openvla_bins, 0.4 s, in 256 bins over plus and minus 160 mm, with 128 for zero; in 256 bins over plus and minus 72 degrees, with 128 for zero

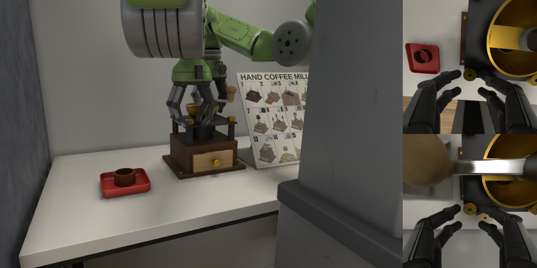R 30 -83 857, -1 97 25, -92 10 -39, 31, tips 19 -24 146, 18 24 146, -18 24 146, -18 -24 147. L -24 -34 669, 0 97 25, 90 -10 42, 31, tips 18 23 146, 18 -24 146, -18 -24 146, -18 24 147. Base. Camera 287, 0 -97 -25

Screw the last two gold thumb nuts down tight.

127 128 128 128 128 128 46 128 132 128 128 125 128 128 124 128 128 132 128 128 128 128 128 128 128 44 128 124 128 128 132 128 128 132 128 128 123 128 128 128 128
